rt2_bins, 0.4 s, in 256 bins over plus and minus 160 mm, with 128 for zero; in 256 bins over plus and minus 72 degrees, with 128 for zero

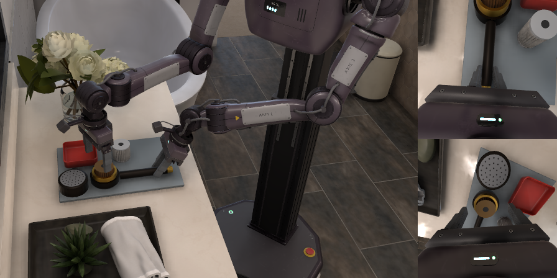R 535 -328 101, 0 0 -100, -30 -95 0, 94. L 409 -214 27, 37 -34 -86, -67 -74 0, 24. Base. Camera 1317 484 1057, -68 -39 -62, -54 84 6

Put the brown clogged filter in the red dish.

0 120 134 104 128 127 124 91 128 128 128 128 128 128 225 128 128 128
